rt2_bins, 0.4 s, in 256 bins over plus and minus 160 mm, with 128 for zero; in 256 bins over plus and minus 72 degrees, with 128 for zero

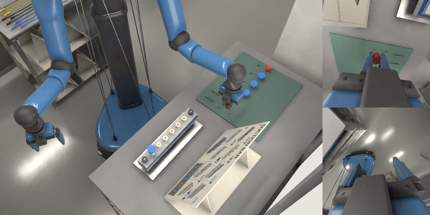R 445 -377 145, 0 0 -100, 0 -100 0, 94. L 461 404 106, 0 1 -100, -84 -54 0, 22. Base. Camera 1078 -38 1207, -53 12 -84, 27 96 -4

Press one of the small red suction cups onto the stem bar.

0 128 128 128 128 128 128 0 147 62 160 128 127 128 255 128 128 128
